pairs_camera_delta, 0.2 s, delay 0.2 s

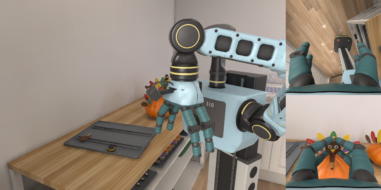R 174 -60 1606, -89 -6 46, 46 -28 84, 4, tips 21 -9 128, 19 12 129, -19 17 131, -19 -18 131. L 88 95 497, 1 97 25, -53 -21 82, 112, tips 19 66 131, 19 -66 131, -19 -66 131, -19 66 131. Base. Camera 587, -1 -97 -25

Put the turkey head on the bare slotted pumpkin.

R: position x=+0 y=+12 z=+3 rotation rx=+0.1 ry=+0.0 rz=+0.0 grip=-4 thumb thumb_x=-3 thumb_y=+13 thumb_z=-6 index index_x=-1 index_y=-22 index_z=-12 middle middle_x=-1 middle_y=-31 middle_z=-17 ring ring_x=+0 ring_y=+32 ring_z=-17 | L: position x=+0 y=+0 z=+0 rotation rx=+0.0 ry=+0.0 rz=-0.1 | base forward=+0 left=+0 turn_left=+0.0
